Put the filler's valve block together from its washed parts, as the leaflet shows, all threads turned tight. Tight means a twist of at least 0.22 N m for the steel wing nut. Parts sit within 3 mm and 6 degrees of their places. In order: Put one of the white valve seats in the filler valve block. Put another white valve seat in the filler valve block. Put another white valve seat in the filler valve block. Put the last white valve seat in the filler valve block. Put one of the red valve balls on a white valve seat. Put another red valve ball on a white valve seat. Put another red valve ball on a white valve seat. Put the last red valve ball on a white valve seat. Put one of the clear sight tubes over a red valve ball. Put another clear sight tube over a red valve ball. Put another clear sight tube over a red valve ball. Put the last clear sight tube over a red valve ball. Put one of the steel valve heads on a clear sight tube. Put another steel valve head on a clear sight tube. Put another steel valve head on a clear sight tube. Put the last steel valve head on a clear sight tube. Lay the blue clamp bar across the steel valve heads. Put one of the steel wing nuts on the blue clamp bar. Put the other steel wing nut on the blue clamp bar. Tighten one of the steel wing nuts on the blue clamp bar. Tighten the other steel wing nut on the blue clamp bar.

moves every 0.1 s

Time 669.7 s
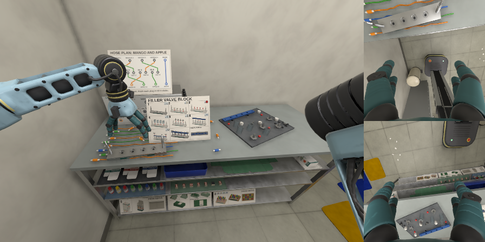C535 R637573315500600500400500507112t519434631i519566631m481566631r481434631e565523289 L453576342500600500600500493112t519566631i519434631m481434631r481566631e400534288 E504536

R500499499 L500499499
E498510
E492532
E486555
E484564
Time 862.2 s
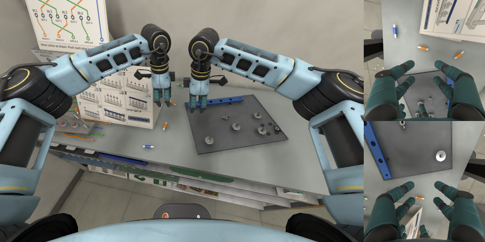C552 R516591342500600501500501400038t519473631i519527632m481527631r481472631e582547302 L483591350500600500500500600038t519527631i519473631m481473631r481527631e424545303 E500552

B494438472
B494437472
B494438473
B494441474
B494446475
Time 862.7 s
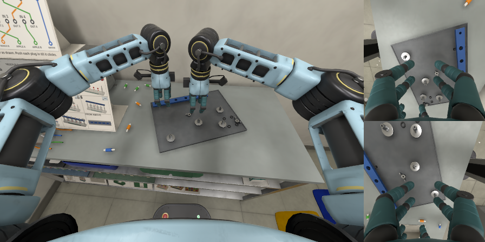C552 R516591342499600501500501400038t519473631i519527632m481527631r481472631e580547302 L483591350500600500500500600038t519527631i519473631m481473631r481527631e423545303 E500552

B495453479
B496461483
B497469486
B498479490
B499490495
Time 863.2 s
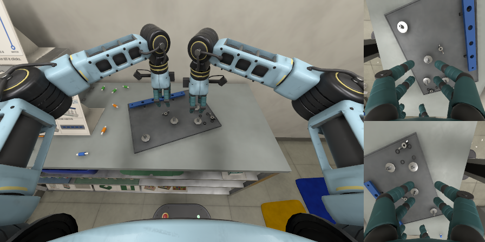C552 R515591342499600501500501400038t519473631i519527632m481527631r481472631e579547303 L482591351500600500500500600038t519527631i519473631m481473631r481527631e422545303 E500552

hold
hold
hold
hold
hold
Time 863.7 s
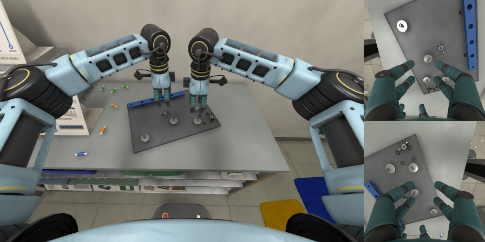C552 R516591342500600501500501400038t519473631i519527632m481527631r481472631e582547303 L483591351500600500500500600038t519527631i519473631m481473631r481527631e424545303 E500552

hold
hold
hold
R502509504 L503514501
R505520509 L509530504
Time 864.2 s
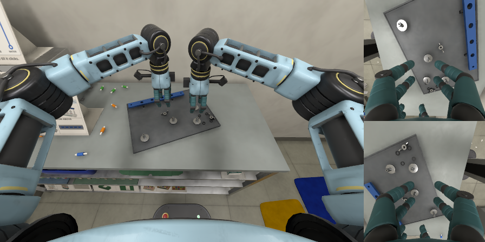C552 R516592342500600501500501400038t519473631i519527632m481527631r481472631e581547303 L484592351500600500500500600038t519527631i519473631m481473631r481527631e424546303 E500552

R508533516 L514547508
R510540520 L515554509
R510543521500500500500 L513549507
R509539519 L510537504
R507531515 L505520502
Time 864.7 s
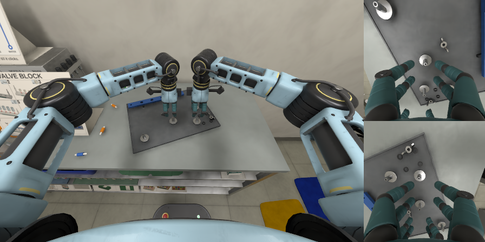C552 R520609351500600499500499400038t519473631i519527632m481527631r481472631e580554303 L489613354500600499500501600038t519527631i519473631m481473631r481527631e431555304 E500552

R506522510 L502508500
R503513505
hold
hold
hold
R500499499
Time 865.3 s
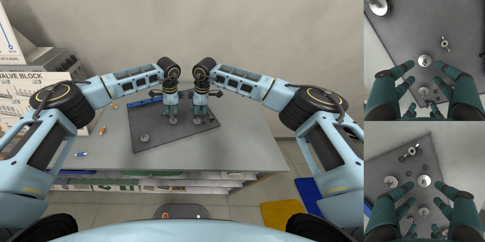C552 R521615354500600500500500400038t519473631i519527632m481527631r481472631e579557303 L490615355500600500500500600038t519527631i519473631m481473631r481527631e431556305 E500552

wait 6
R499499499
hold
hold
hold
R500510499 L501510499
R501522498 L502522500
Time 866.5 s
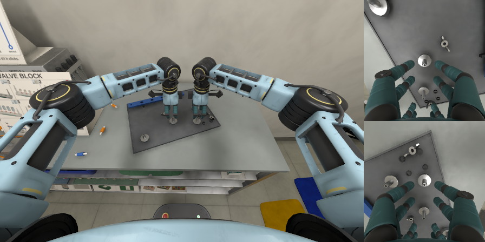C552 R521616354500600500500500400038t519473631i519527632m481527631r481472631e579557303 L490616355500600500500500600038t519527631i519473631m481473631r481527631e431556305 E500552

R501533498 L502532500
R500536499 L501535499
R500531499 L500531498
R500524499 L499524498
R500515498 L499515499
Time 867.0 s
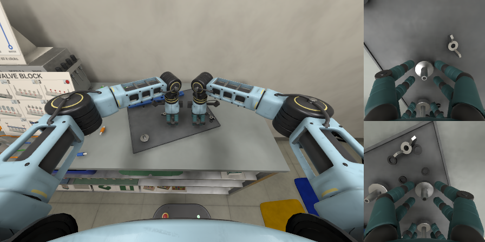C552 R521629354500600500500500400038t519473631i519527632m481527631r481472631e577564303 L490629355500600500500500600038t519527631i519473631m481473631r481527631e434563304 E500552

R500508498t500506500i500493500m500494500r500506500 L500508499t500495501i500506500m500506500r500493500
Rt500512500i500487500m500488500r500512500 L500503499t500489501i500512500m500512500r500487500
R500502499t500513500i500487500m500487500r500513500 L500502499t500489500i500513499m500512500r500487499
Rt500503499i500497499m500497499r500504499 Lt500492500i500506500m500511500r500494500
Rt500502498i500494497m500496498r500504498 Lt500498499i500503499m500501500r500498499
